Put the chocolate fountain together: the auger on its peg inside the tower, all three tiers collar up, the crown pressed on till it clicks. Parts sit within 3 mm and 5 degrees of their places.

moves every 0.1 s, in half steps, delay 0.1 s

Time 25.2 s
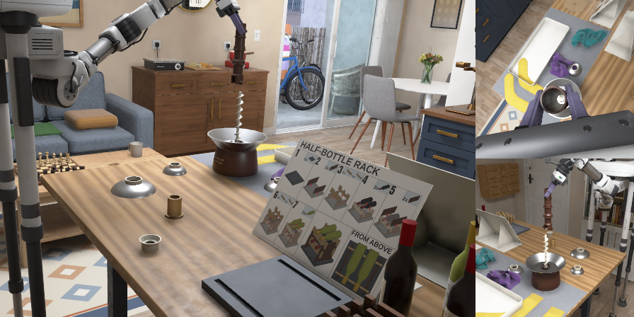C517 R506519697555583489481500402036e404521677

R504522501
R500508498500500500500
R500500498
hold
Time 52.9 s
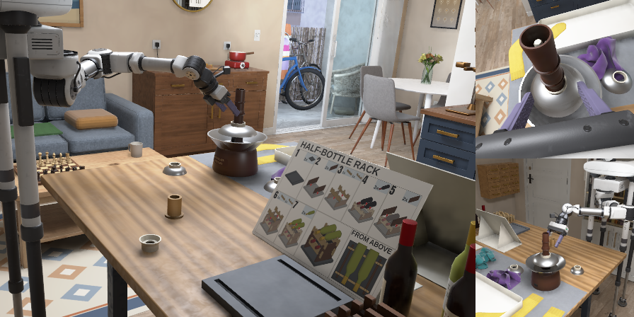C517 R496588691558571541558500419076e377551694

R539482417
R564506411
R573526415
R576544420
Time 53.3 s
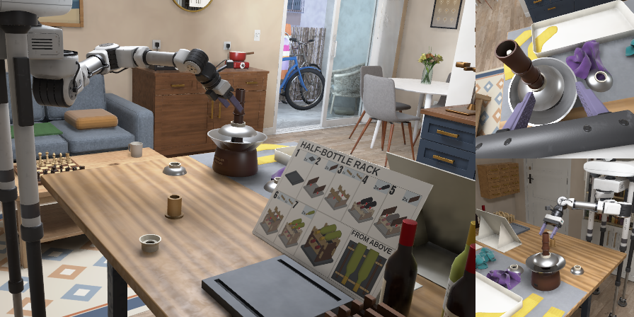C517 R502584676557571541558500419071e387547692

R574554426
R570566433
R567576440e581534465
R563586448e576536461
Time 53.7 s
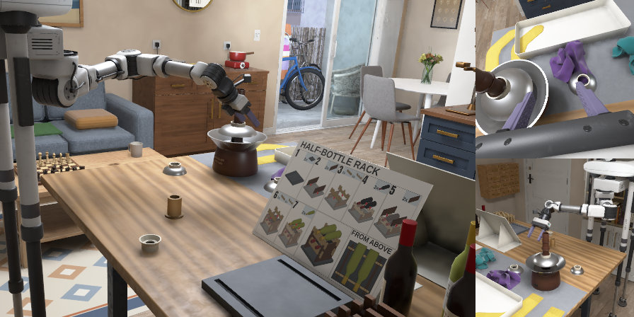C517 R517594661557571541558500419071e407551686

R561590455e570544460
R556598465
R552600474
R547596487
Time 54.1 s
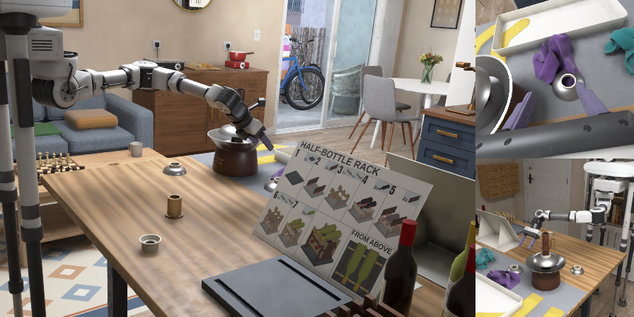C517 R529612652557571541558500419071e421560678

R542586496
R533564506
R522542512
R512518509
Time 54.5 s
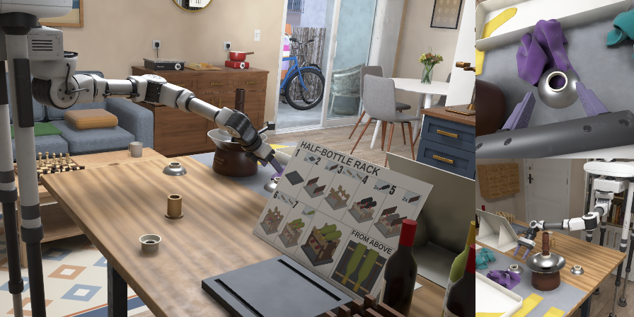C517 R538629650557571541558500419071e428570672

hold
hold
hold
R511512507
R521526514
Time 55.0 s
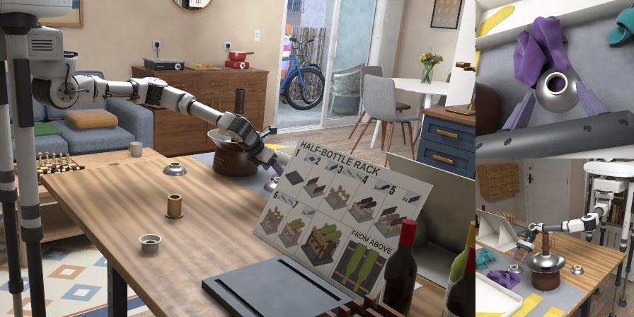C517 R539631652557571541558500419071e429572671

R531540518
R532540520
R526532519502500500500
R519522513502500500466
